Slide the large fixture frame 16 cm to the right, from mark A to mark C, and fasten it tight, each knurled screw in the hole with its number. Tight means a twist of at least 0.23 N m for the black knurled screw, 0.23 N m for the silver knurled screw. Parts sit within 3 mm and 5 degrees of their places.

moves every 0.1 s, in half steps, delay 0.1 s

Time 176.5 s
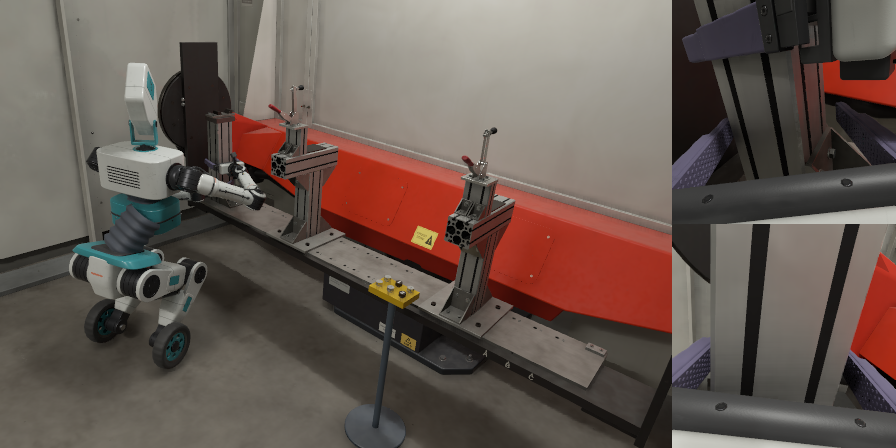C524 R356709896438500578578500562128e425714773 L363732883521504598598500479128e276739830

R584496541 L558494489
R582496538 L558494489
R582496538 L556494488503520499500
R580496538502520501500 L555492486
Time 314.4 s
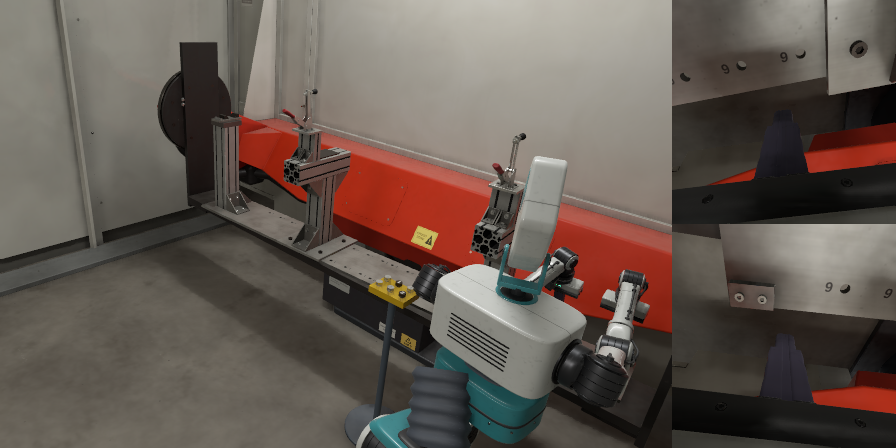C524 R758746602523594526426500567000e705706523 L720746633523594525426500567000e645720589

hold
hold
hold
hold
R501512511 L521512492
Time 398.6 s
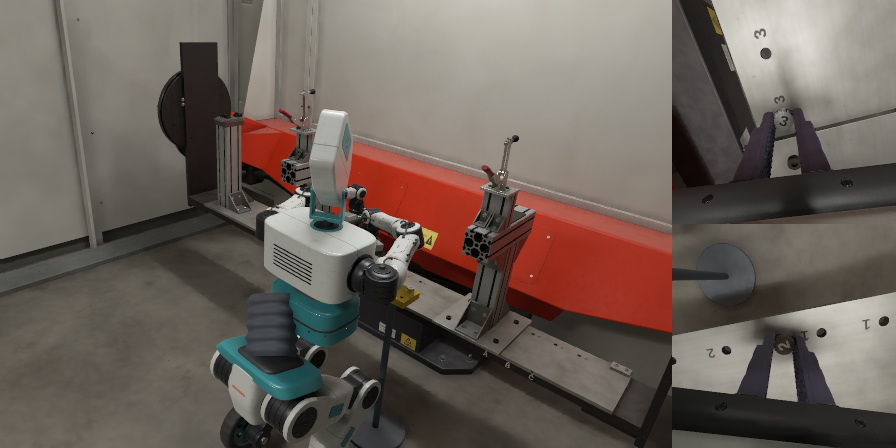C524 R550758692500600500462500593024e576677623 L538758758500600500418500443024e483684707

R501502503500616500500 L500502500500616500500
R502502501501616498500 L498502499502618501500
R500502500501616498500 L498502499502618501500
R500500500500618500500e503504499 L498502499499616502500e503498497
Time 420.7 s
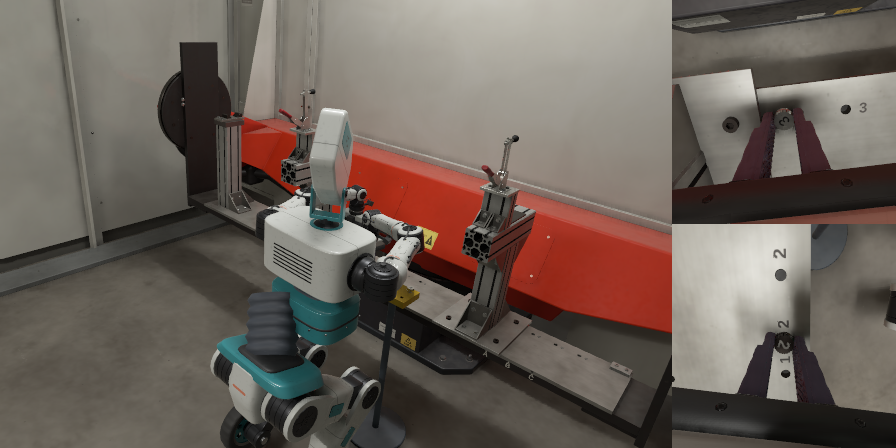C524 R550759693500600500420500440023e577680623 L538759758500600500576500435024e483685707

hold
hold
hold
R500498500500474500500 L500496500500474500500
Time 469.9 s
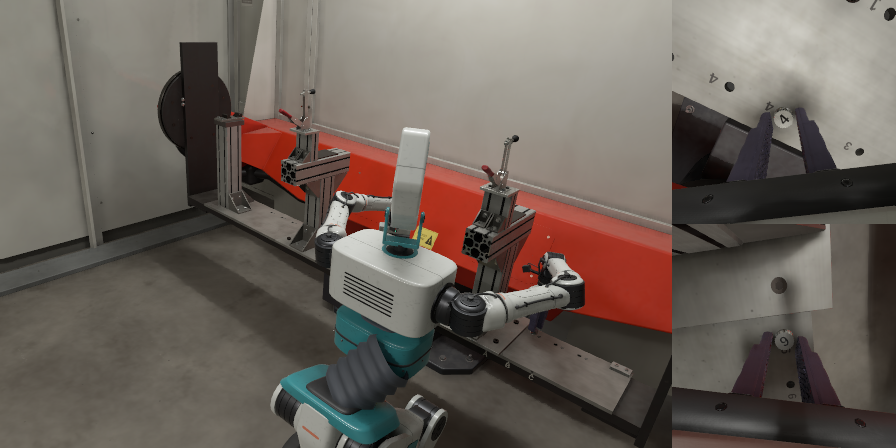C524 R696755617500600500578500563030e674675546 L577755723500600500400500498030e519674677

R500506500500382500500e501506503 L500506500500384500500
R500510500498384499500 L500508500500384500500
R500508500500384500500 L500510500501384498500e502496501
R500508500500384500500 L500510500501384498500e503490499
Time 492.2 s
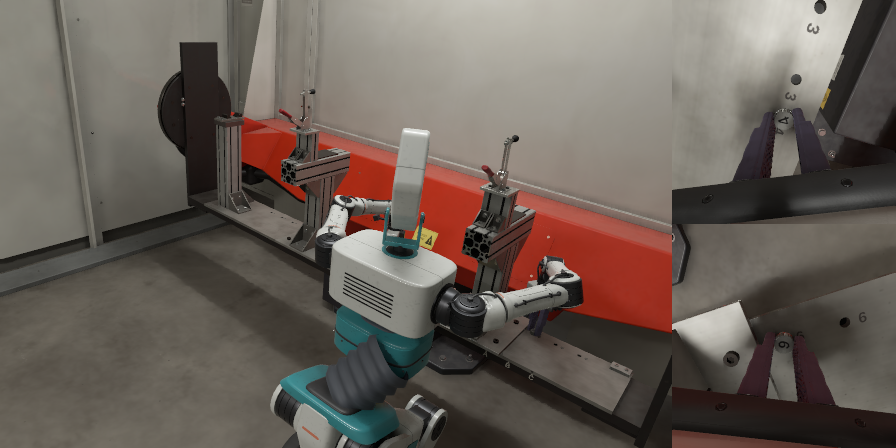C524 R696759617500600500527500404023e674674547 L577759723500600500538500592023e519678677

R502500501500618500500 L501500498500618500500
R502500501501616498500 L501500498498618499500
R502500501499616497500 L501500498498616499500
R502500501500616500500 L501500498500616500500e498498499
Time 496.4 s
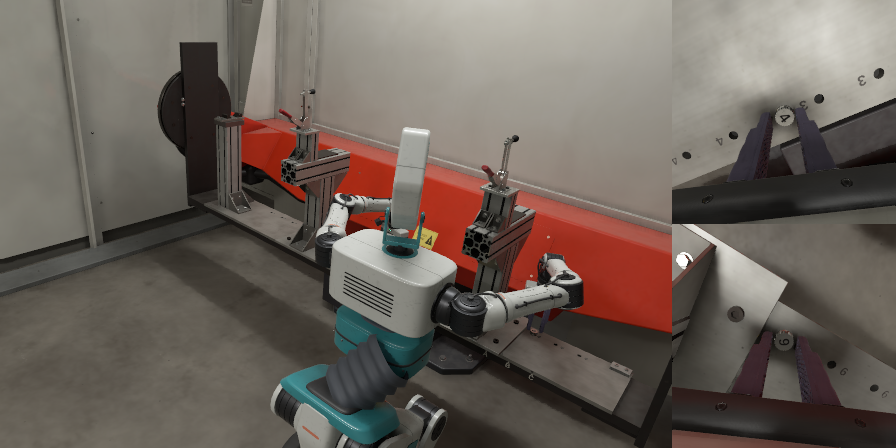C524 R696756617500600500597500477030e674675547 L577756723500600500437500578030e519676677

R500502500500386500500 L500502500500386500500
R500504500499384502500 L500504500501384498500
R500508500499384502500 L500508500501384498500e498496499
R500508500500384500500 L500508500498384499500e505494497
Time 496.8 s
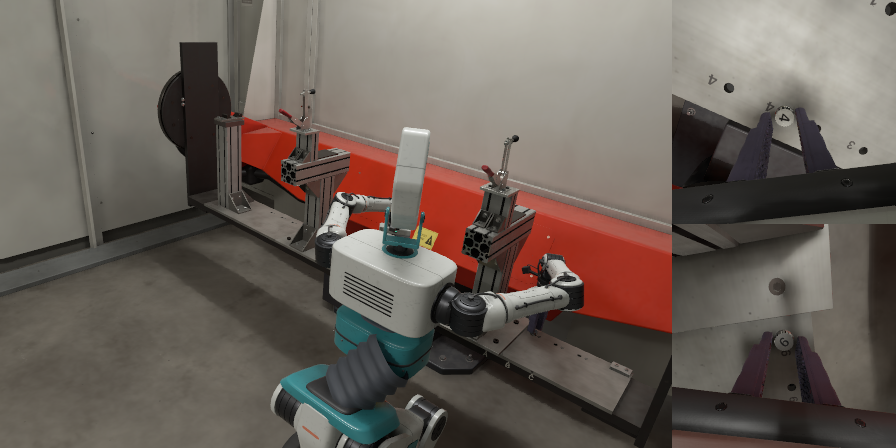C524 R696757617500600500579500561030e674676546 L577756723500600500400500500030e520675677

R500508500500384500500 L500508500500384500500e506498500
R500508500500384500500 L500508500500386500500e503496499
R500506500500386500500 L500508500500386500500
R500504500500386500500 L502502501500384500500
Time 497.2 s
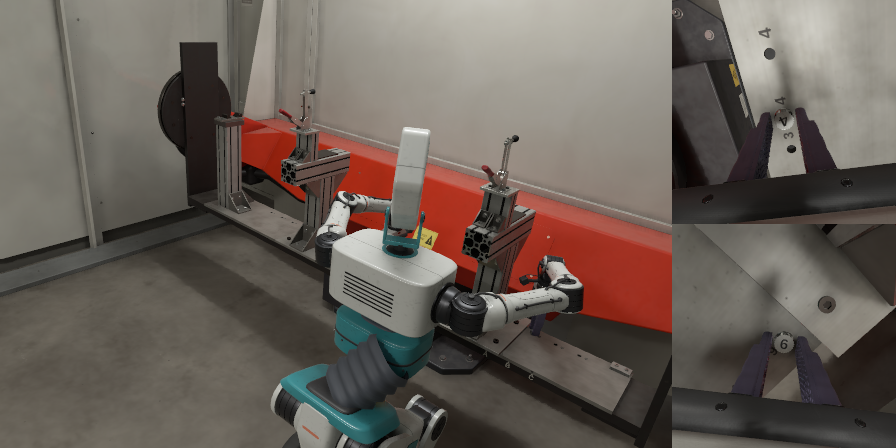C524 R696759617500600500502500600030e674678546 L577759723500600500437500423030e521674677

R500502500500410500484 L500500500500410500484
R500500500500458500500 L500500500501458498500
hold
hold
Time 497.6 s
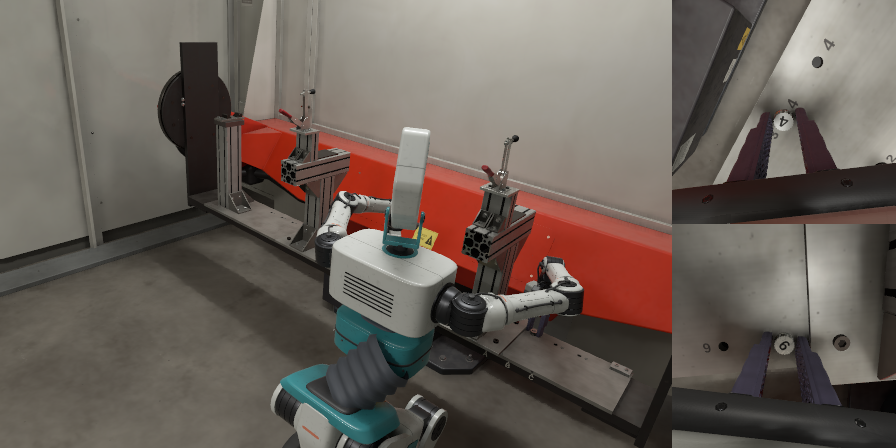C524 R696759617500600500443500582029e675680546 L578759723500600500495500400030e521674677

R500500500
hold
R500500500500526500500 L500500500499526502500
R500500500500572500500 L500500500499572502500e503498497
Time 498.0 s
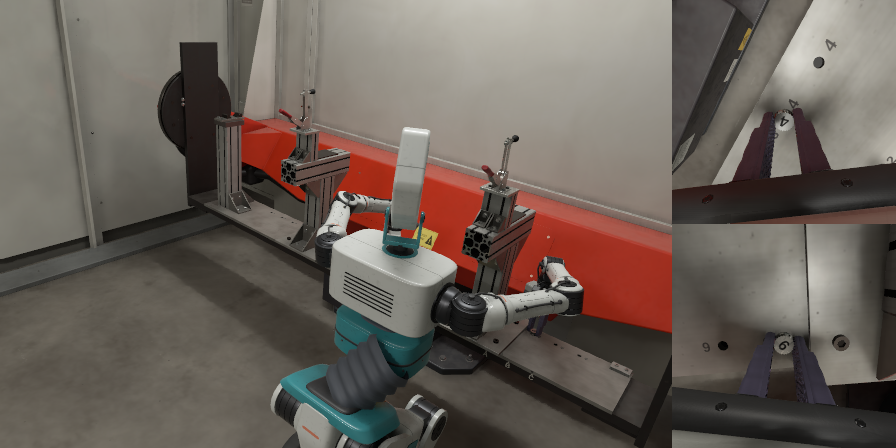C524 R696759617500600500443500582023e675680546 L578759723500600500495500400024e521674677

R500500500500602500500e499488504 L500500500500602500500
R500500500500610500500 L500500500500610500500
R500500500500612500500 L500500500500612500500
R500500500500612500500 L500500500500612500500
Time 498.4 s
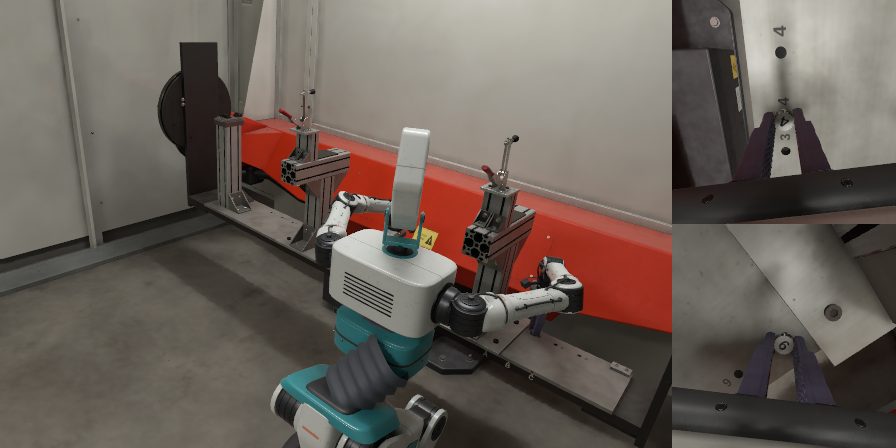C524 R696759617500600500508500600023e674678546 L577759723500600500433500426023e521675677

R500500500500612500500 L499500502500612500500e500500500
R500500500500612500500 L501500503500612500500
R500500500500612500500 L501500503500612500500
R500500500500612500500 L501500503500612500500
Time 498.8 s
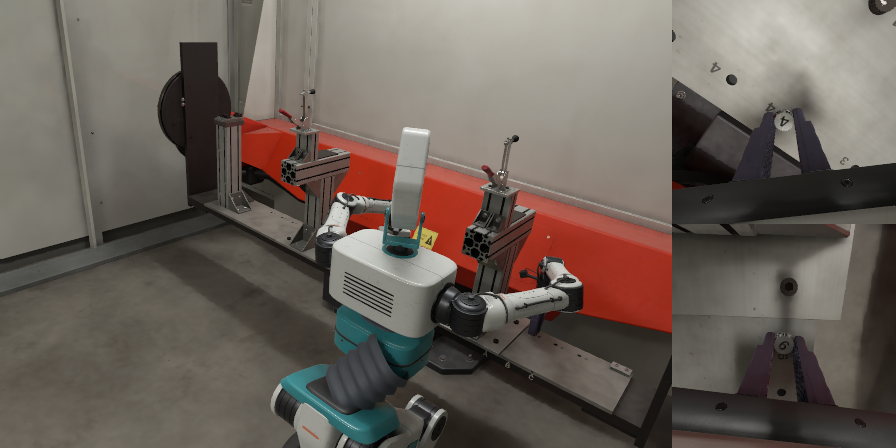C524 R696759617500600500581500559023e674677546 L577759723500600500400500503023e520676677

R500500500500612500500 L501500503500612500500e501500498
R500500500500612500500e498490506 L502500501501612498500
R500500500500612500500 L504500501501612498500
R500500500500612500500 L504500501500612500500
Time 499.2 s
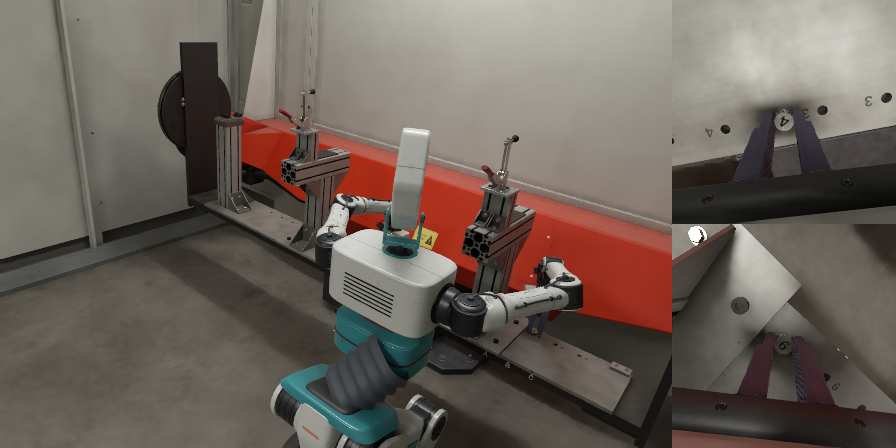C524 R696759617500600500597500476023e674676547 L577759723500600500438500578023e520677677

R500500500500612500500 L504500501501612498500
R500500500500612500500 L504500499501612498500
R500500500500612500500 L504500499501612498500e499502502
R500500500500612500500 L504500499500612500500
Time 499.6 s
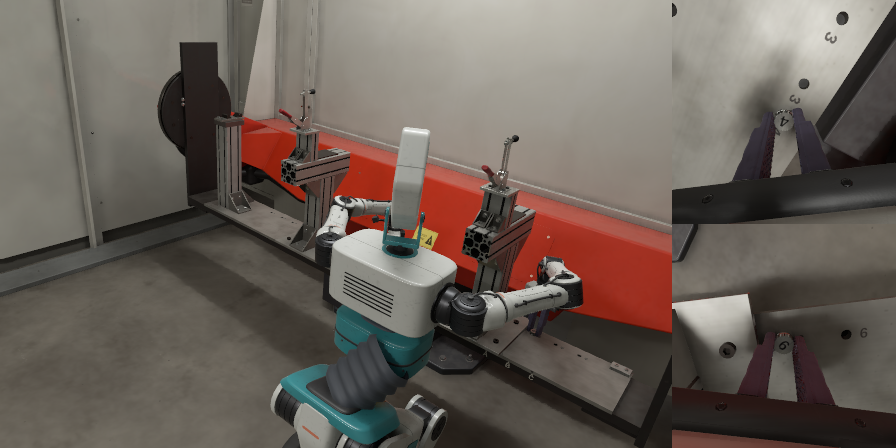C524 R696759617500600500545500411023e674675547 L577759723499600500519500598023e519679677

R500500500500612500500 L504500499500612500500
R500500500500612500500e499498502 L503500499499612497500e498502499
R500500500500612500500e496486501 L503500497498612499500
R500500500500614500500 L503500497500612500500
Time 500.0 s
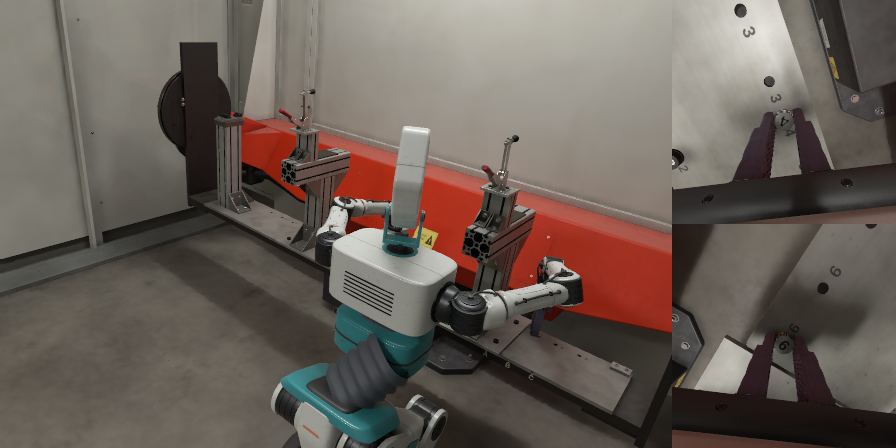C524 R696759617500600500462500407024e674674548 L577759723500600500587500550023e519679677

R500500500500600500500 L503500499500600500500
R500500500500576500500 L502500501501576498500
R500500500500556500500 L502500501501556498500
R500500500500546500500 L502500501500546500500
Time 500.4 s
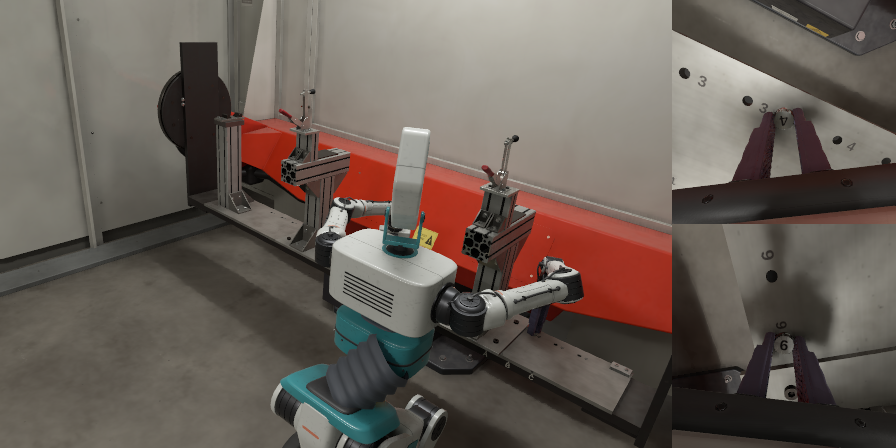C524 R696759617500600500410500456024e673671548 L577759723500600500598501480024e519680677

R501500498500540500500 L503500499500540500500e504494499
R500500500500536500500 L503500499500536500500
R500500500500536500500 L503500499498536499500
R500500500500534500500 L503500499498536499500
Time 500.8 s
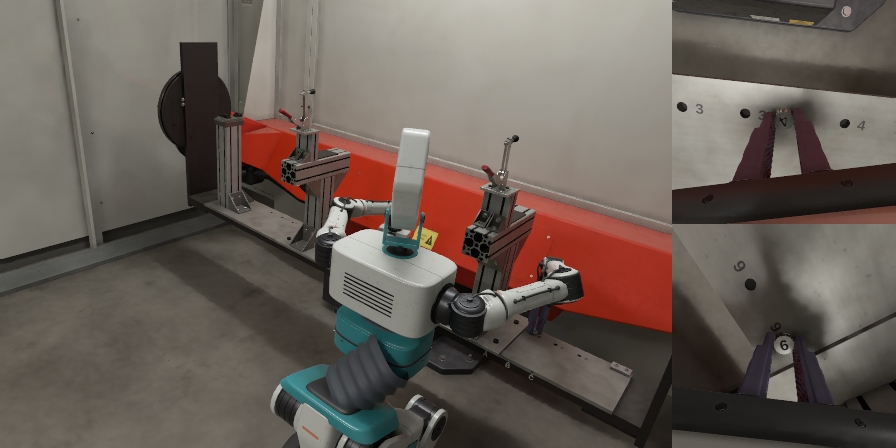C524 R696759617500600500401500485024e673671549 L577759723500600500587500451023e519680677

R500500500500526500500 L501500498500526500500
hold
hold
hold
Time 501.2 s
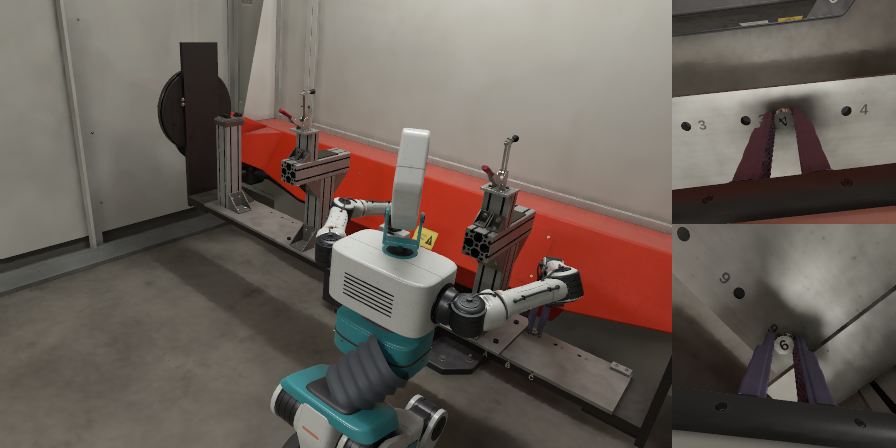C524 R696759617500600500400500503024e673671549 L577759723499600500577501437024e519680677

R500500500500502500510 L502500501500502500510
R500500500500502500506 L502500501500502500506
hold
hold
L500500500
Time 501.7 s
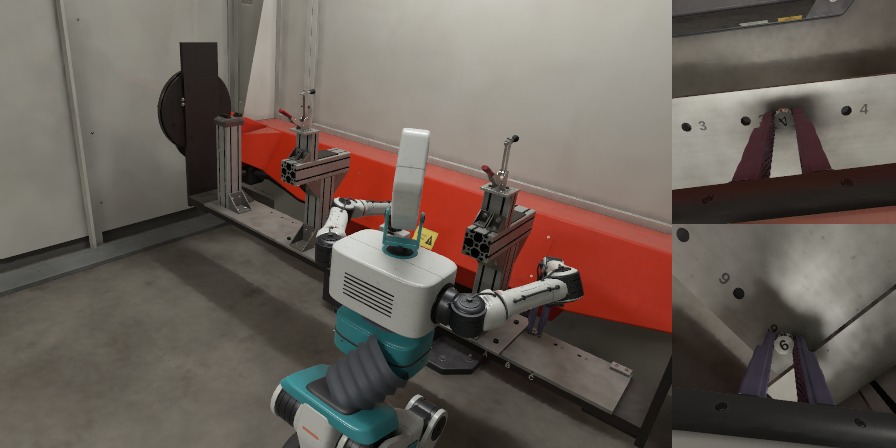C524 R696759617500600500400500504029e673671549 L578759723499600500577501436033e519680677

hold
R500494500 L498496499
R500488500 L498488499
R500476500 L499474502
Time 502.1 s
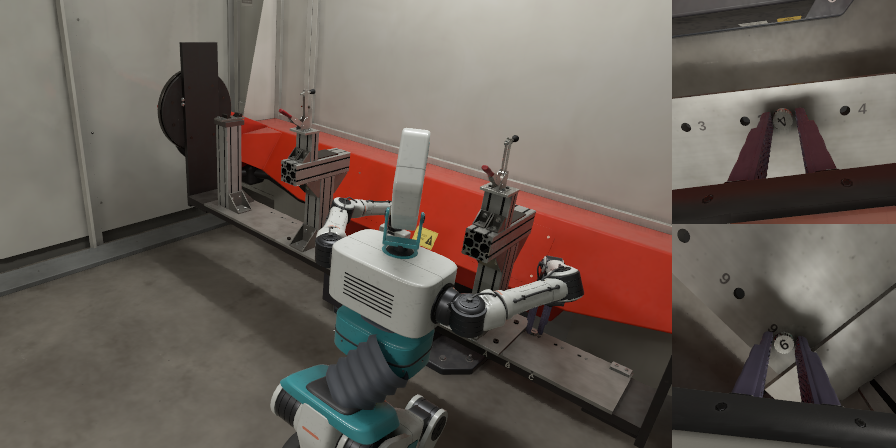C524 R696759617500600500400500504030e673670549 L577759723499600500577501436030e519680677

R500462500 L500462500
R493454489499494502510 L497454489500490500510
R481454473501484504500 L494454473500472500500
R463456451501478509500 L489452448499460502500e462468501
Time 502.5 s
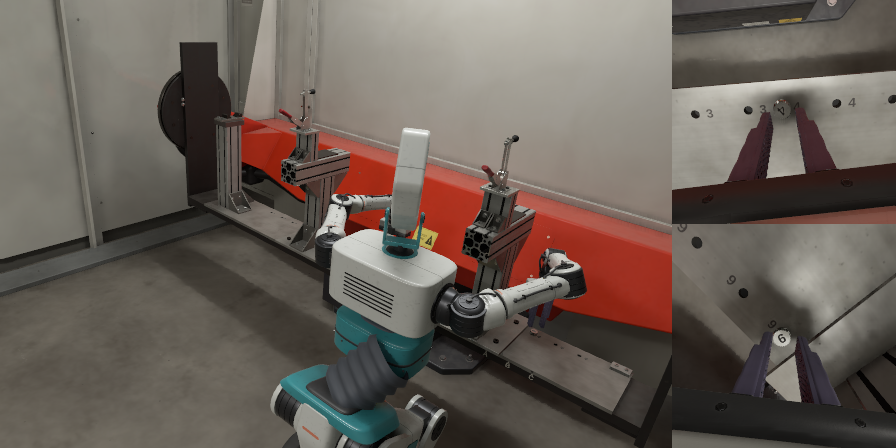C524 R695750615499600500400499500030e673667547 L577750721500600500581501441030e517677677

R445456427503474511500 L485450420499452504500e451462497
R434456410503472511500 L480450402499448504500e445466495
R428458402501472509500 L476450394497448503500e445474494
R426458402501472504500 L475450392497450503500e452474492
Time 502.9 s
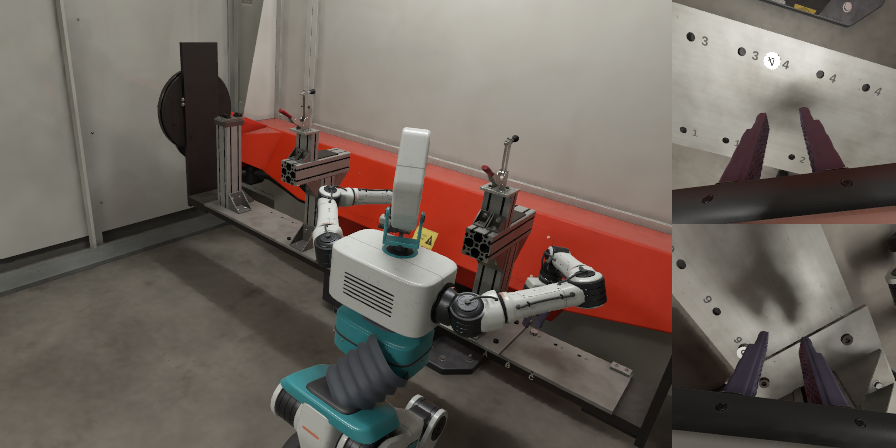C524 R683740599492600502402493480040e675661527 L574739703498600500597502474040e506670677

R426458402499472502500 L476450390497450503500e459474489
R427458404500472500500 L476450390497450501500e464474489
R427460404499472497500 L475450392499450502500
R428462407497472495500 L475450392500448500500
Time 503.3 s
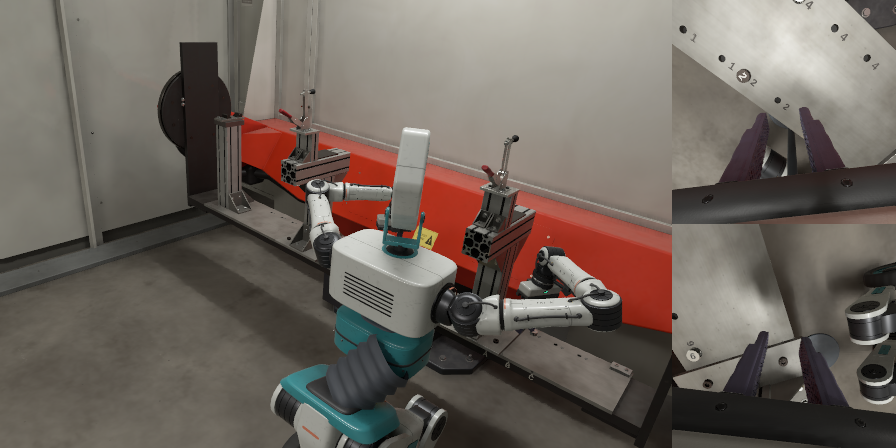C524 R666731577493600502409494460040e673661503 L568728679497600499599503513040e496664674

R433466412498472493500 L473450391498446499500
R442472423496474492500 L472454395498446499500e481468486
R457482443495476494500 L474460402501446498500
R473490466497482497500 L477468418499446497500
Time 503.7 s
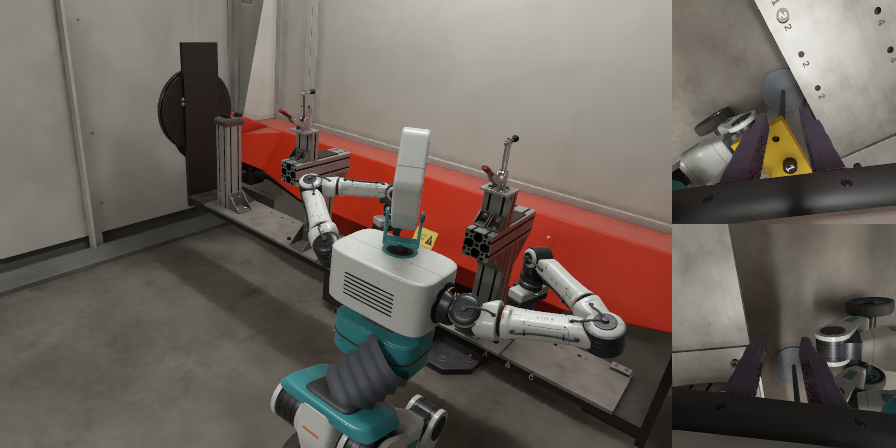C524 R653724559499600501419500442040e669667487 L562717655499600500586501551040e490658671

R488496486498492499500 L484478438498450499500
R497500497 L491486462498464499500
L497494484498484499500
L499500496497496501500
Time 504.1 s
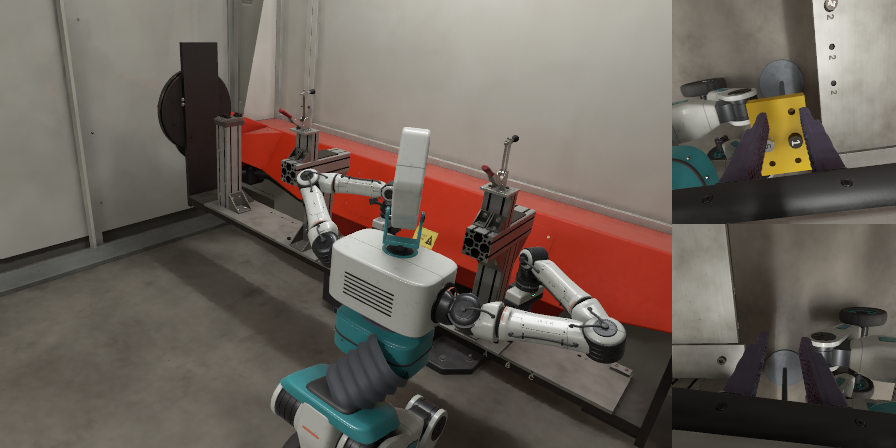C524 R651723556501600500422501437040e668668484 L559713644500600501565499576040e489653669

hold
hold
hold
hold
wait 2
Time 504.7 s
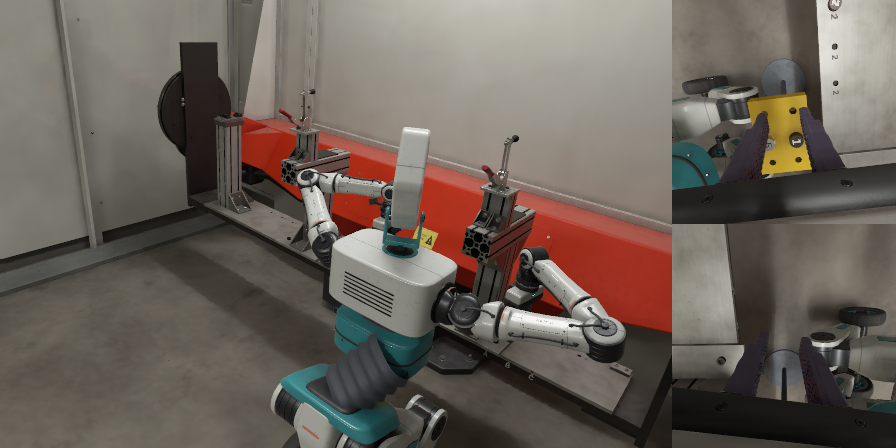C524 R650723556500600500422500437040e668668484 L559713643500600500565500576040e489653669

B499500498
B496500493
B493500486
L500500500 B490500478
B486500470
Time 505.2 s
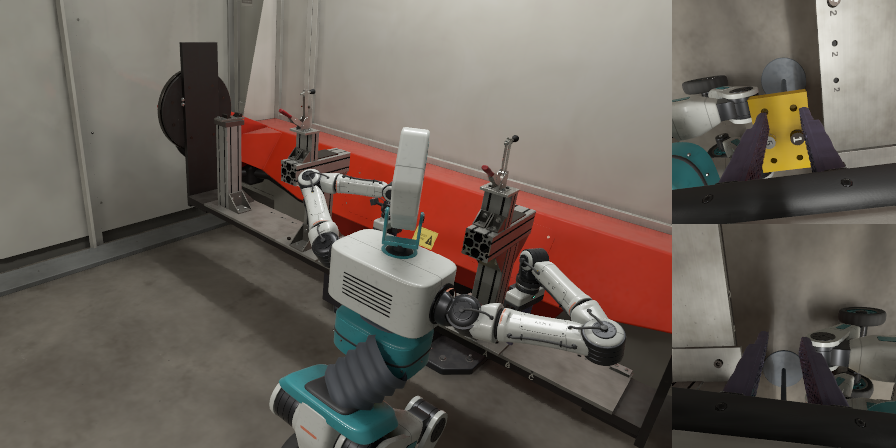C524 R650723553500600500421500439040e665668480 L560713642500600500567500574040e491653669

R501500498 B483501463
L500500500 B480501457
B477501451
B474501445
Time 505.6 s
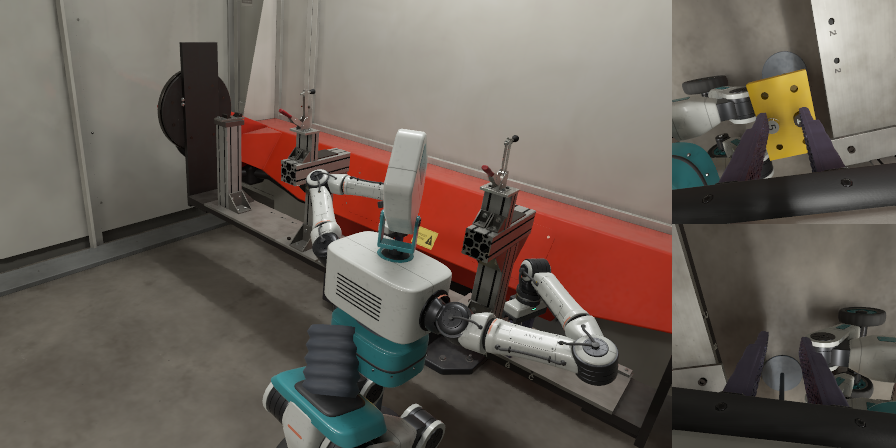C524 R644723536500600500415500448040e651668462 L565713635500600500575500567040e499653670

B472502439
B470502434
B469502430
R499500497 L501500498 B467502427
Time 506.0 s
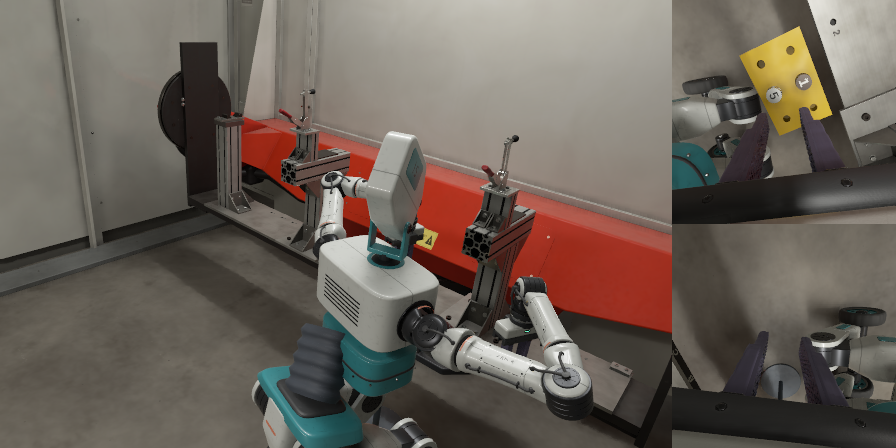C524 R630723509500600500406500465040e624669436 L572713621500600500586500552040e513653668

B465503424
B464503422
B463503420
B463502419
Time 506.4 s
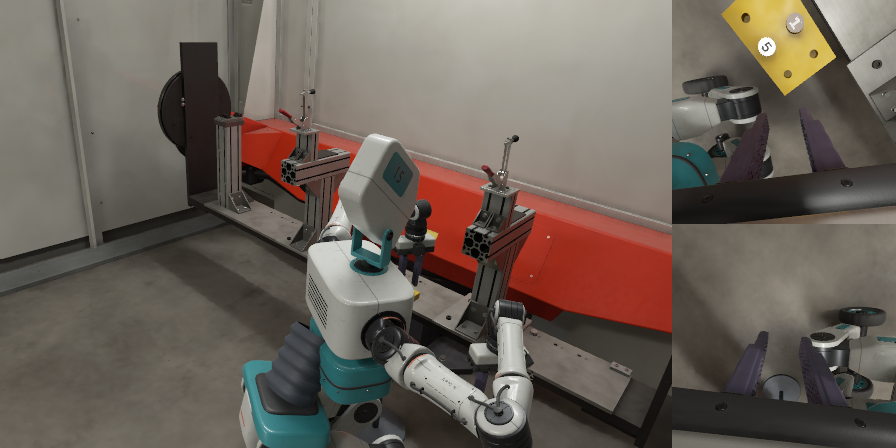C524 R607723480500600500401500488040e583669410 L576713603500600500595500530040e530653662

B463502419
B463503420
B464503421
B465503423
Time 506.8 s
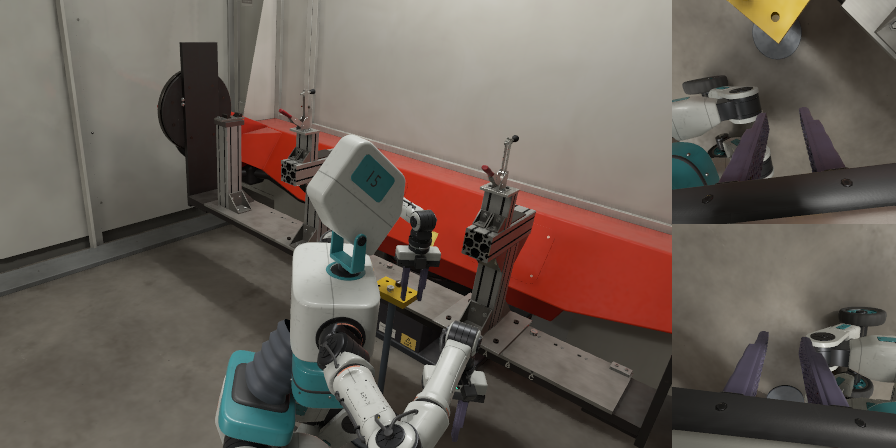C524 R575723456500600500401500513040e534669394 L576713583500600500600500505040e546653651

B466502425
B468502429
B470502433
L502500501 B471502438
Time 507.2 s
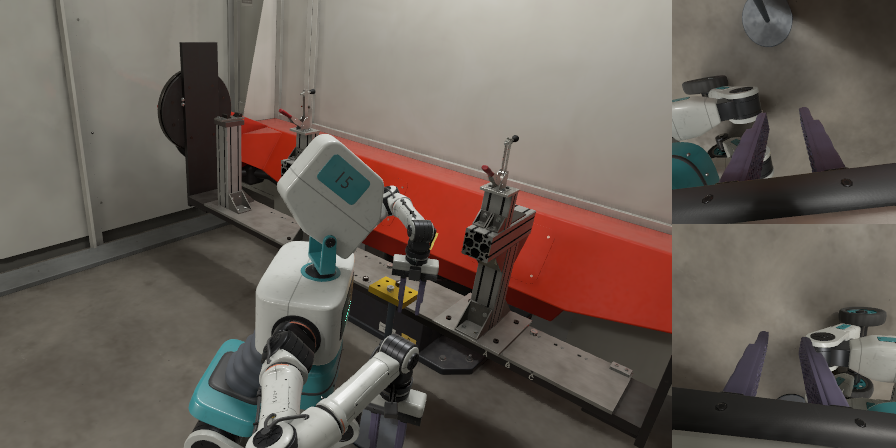C524 R540723442500600500407500536040e486669391 L571713565500600500598500482040e558653638

B473501443
R502500501 B476501449
R502500501 B480501455
L499500502 B483501461
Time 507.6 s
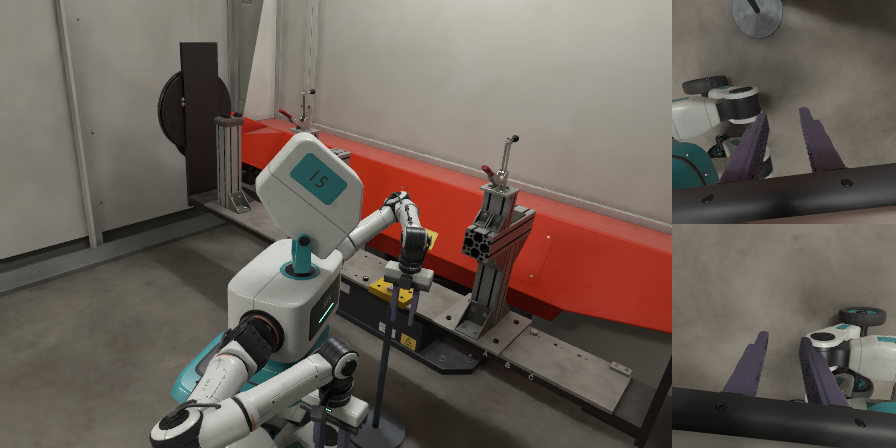C524 R512723437500600500415500552040e450669397 L564713552500600500593500464040e565653627

B486500468
B489500475
R502500501 B492500483
B495500490
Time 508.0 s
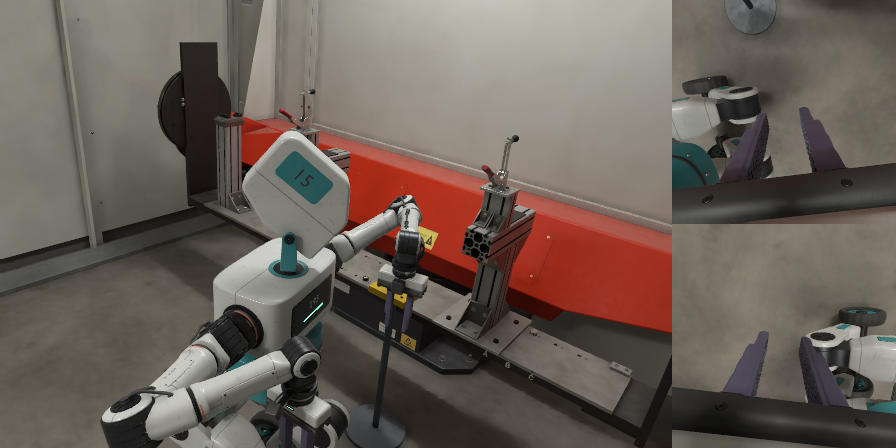C524 R496723436500600500420500561040e430669403 L560713546500600500589500455040e568653620

B497500498
B492500508
B481500520
B469499531
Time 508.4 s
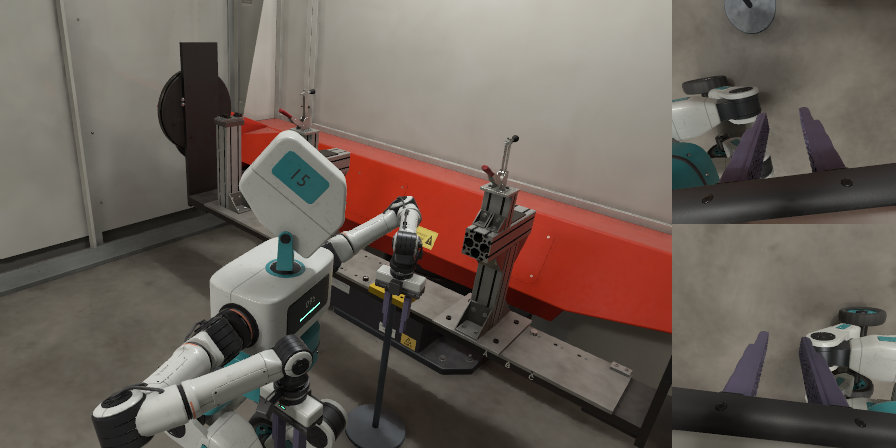C524 R494723437500600500421500561040e427668404 L558713546500600500589500454040e567653620

R500498500500498500500 L499500504 B458499540
R502500501 B450498548
B444497554
B440496559
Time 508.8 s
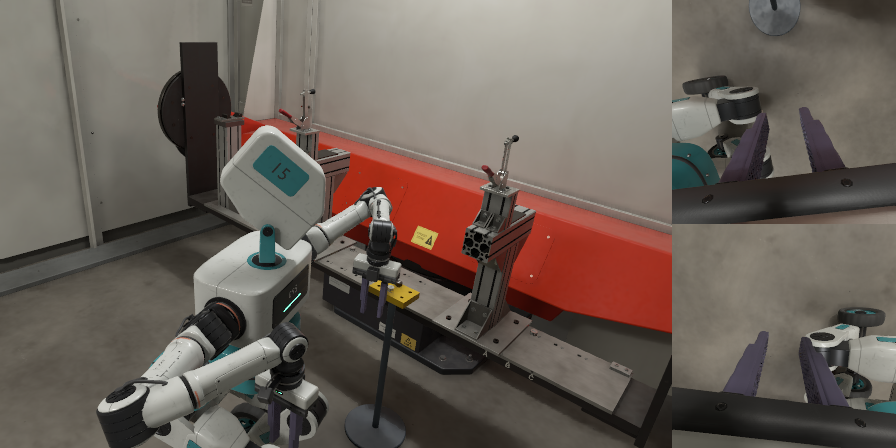C524 R490723449500600500414500551040e428668408 L540713565500600500594500465040e540653639

B437496562
B436497563
B438497561
B442497558
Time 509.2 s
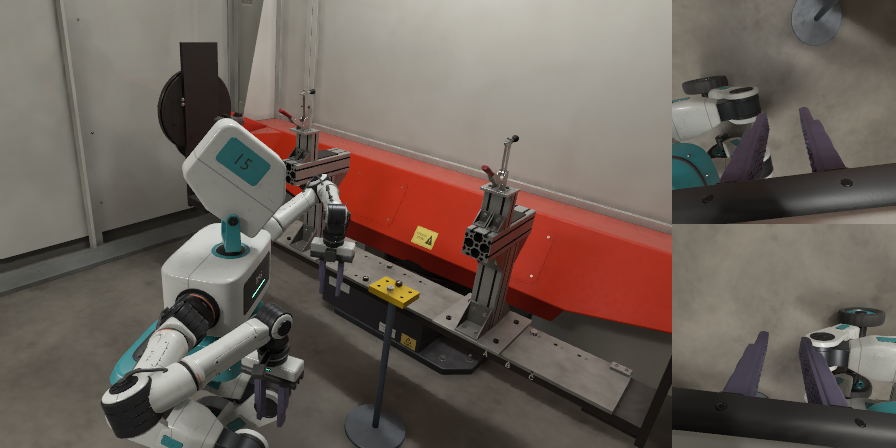C524 R480723466500600500406500533040e428668413 L507713589500600500599500484040e493653662

B448497552
B455498545
B463498536
B473499526
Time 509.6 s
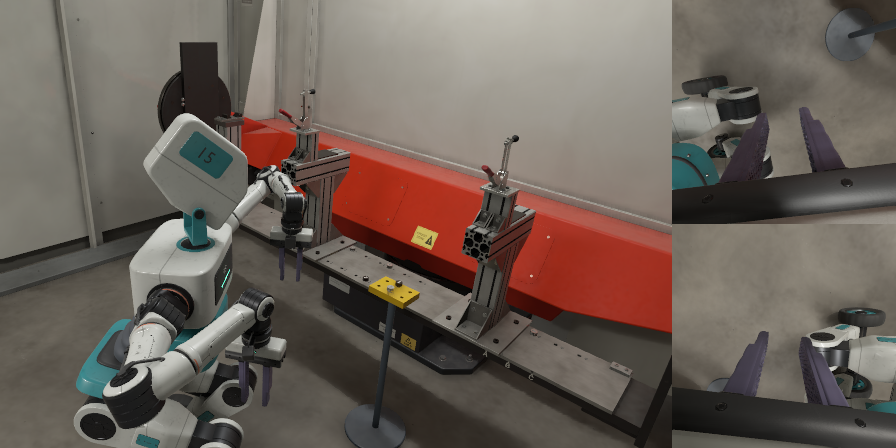C524 R469723478500600500402500517040e426668418 L476713604500600500600500500040e450653674

B485500516
R501500498 L503500499 B497500507
B510500510
B524501522
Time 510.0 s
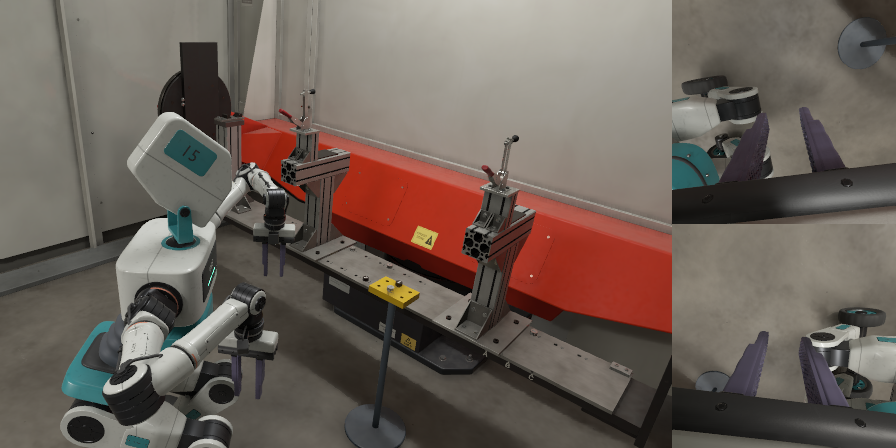C524 R466723482500600500401500512040e426668420 L465713608500600500600500506040e436653677

L501502503 B537501536
R501502503 B547502547
B554503554
B557503558
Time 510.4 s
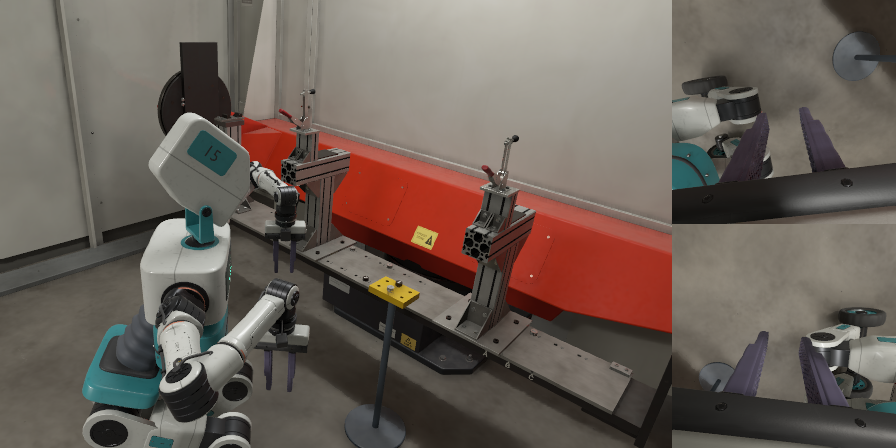C524 R488723491500600500400500502040e454668425 L475713617500600500599500516040e438653682

B557503557
L498500499 B552503552
B544502544
B533501533
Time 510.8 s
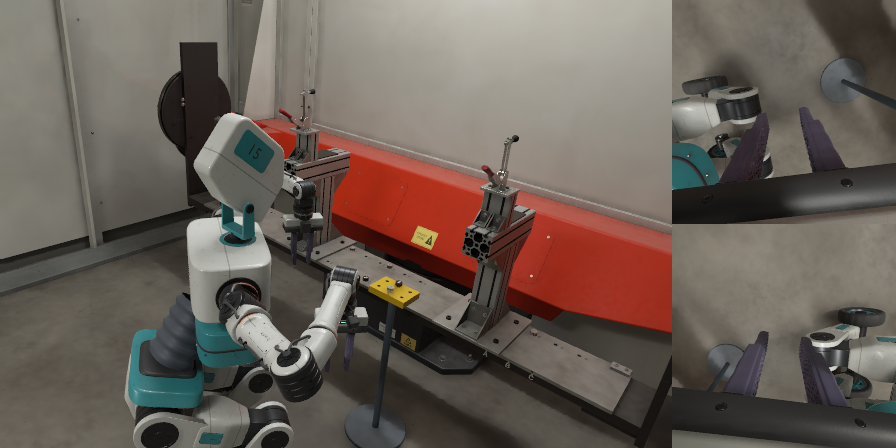C524 R522723513500600500401500484040e501668442 L487713634500600500595500533040e440653692

B519501520
hold
R499498497 L501498498
hold
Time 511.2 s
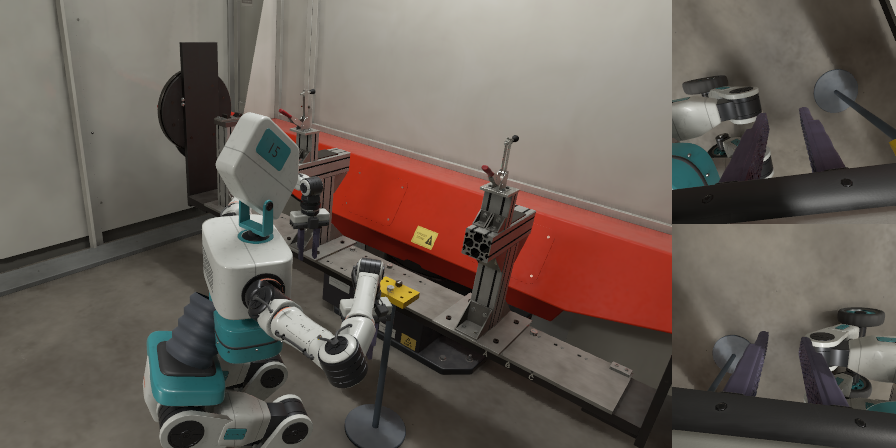C524 R534723523500600500403500477040e518668451 L491713642500600500592500539040e440653696

hold
hold
B502500502
B510500509
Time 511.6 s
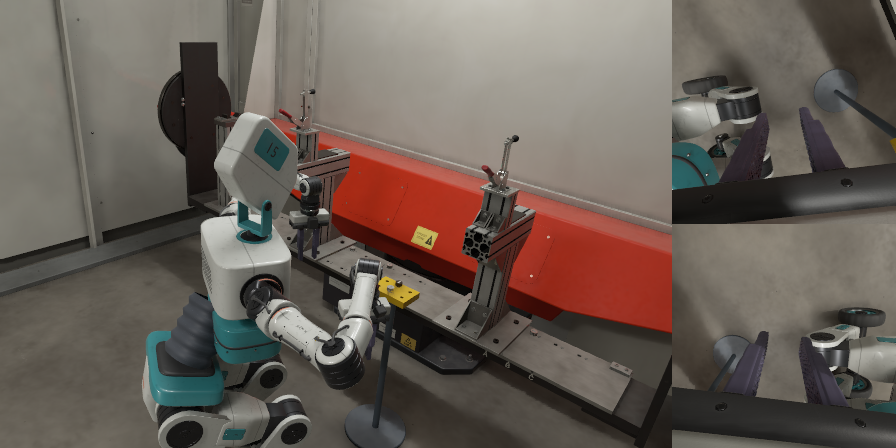C524 R534723522500600500403500478040e517668450 L491713641500600500592500539040e440653696

B523500521
B537501534
B547502544
R501500503 L499500502 B554503551
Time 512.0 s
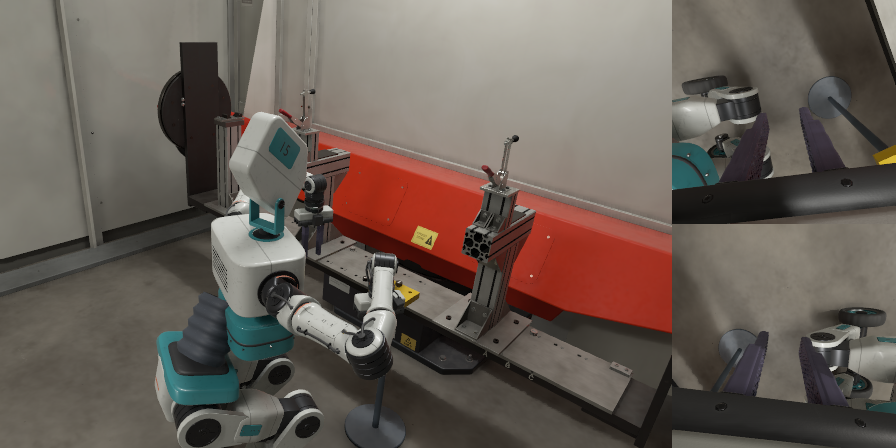C524 R547723535500600500405500470040e532668459 L495713650500600500589500546040e440653699

B558503554
B558503554
B554502550
B546502543
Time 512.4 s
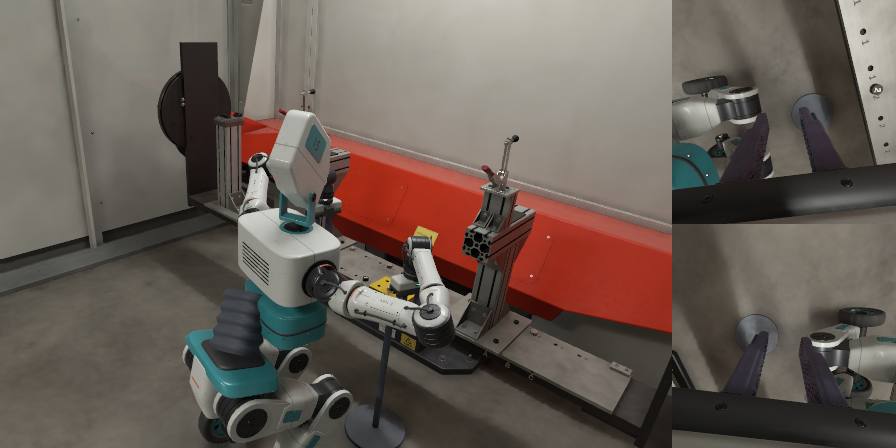C524 R574723565500600500411500455040e571668487 L503713670500600500580500560040e440653709

B535502534
B521501522
B508500508
R499500497 L501500498
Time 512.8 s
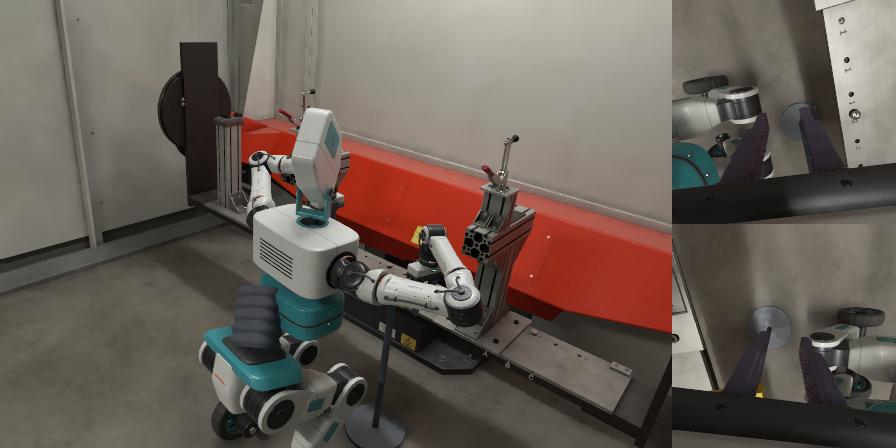C524 R585723584500600499415500447040e593668509 L506713682500600500574500567040e439653716

hold
hold
hold
hold
L517494480503496497500
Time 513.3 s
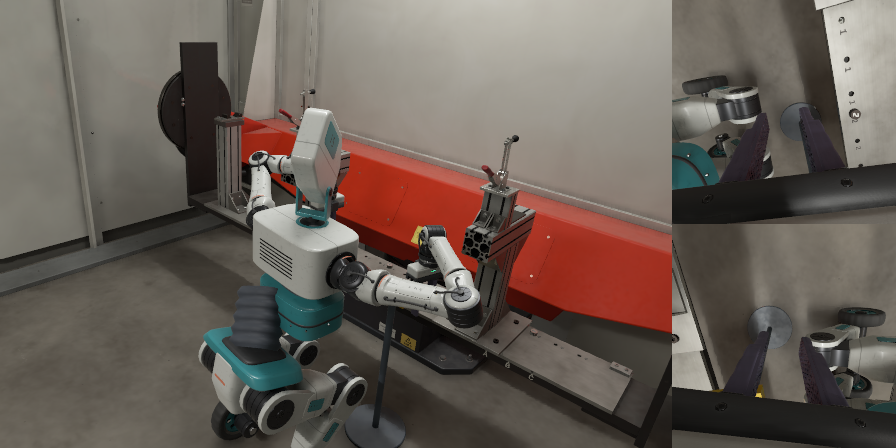C524 R585723583500600500415500447040e593668509 L506713681500600500574500567040e440653716

L533490460506494494500
L551492443506494494500
L564496430506492494500e589450475
L572502422506492494500e602448462
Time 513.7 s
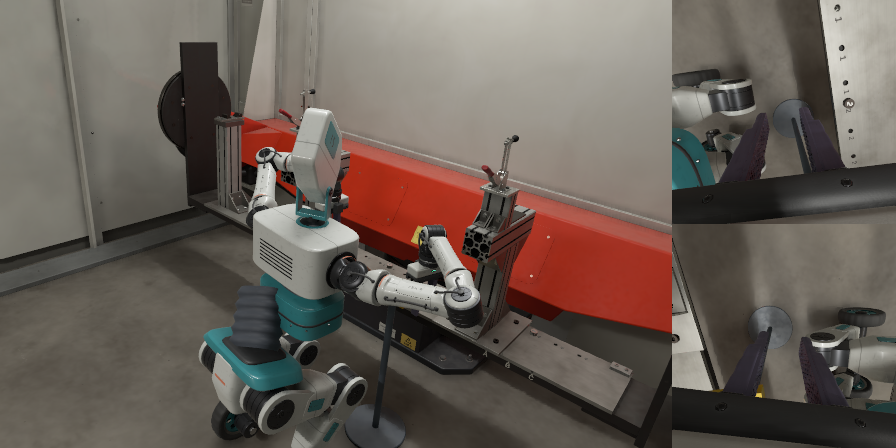C524 R585723583500600500415500447040e593668509 L513711673503600504572495570040e449647714

L577506421504494495500e608456454
L581510422501494496500e608468448
L583514423501492498500e606480443
L584514425498492499500e601492439
